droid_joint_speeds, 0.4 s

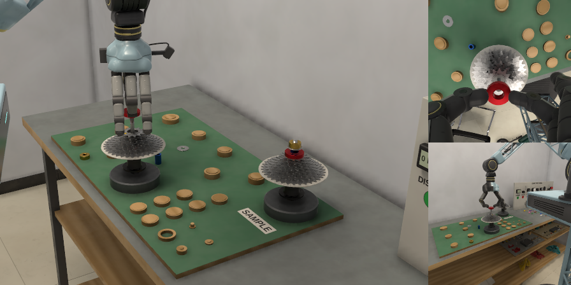R joints 8 50 66 125 -63 51 -167, 432 363 204, -1 1 -100, -7 -100 0, 30, tips 0 -30 158, 30 94 177, 0 24 161, -30 95 176. Torso joints 602. Camera 300 -976 740, 22 88 -42, 97 -24 1

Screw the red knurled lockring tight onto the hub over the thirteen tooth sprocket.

[-0.03, 0.03, -0.06, 0.00, -0.05, -0.04, 0.03, 0.90, 0.000, 0.000, 0.000, 0.000, 0.000, 0.000, 0.000, 0.000, 0.000, 0.000, 0.000, 0.000, 0.000]
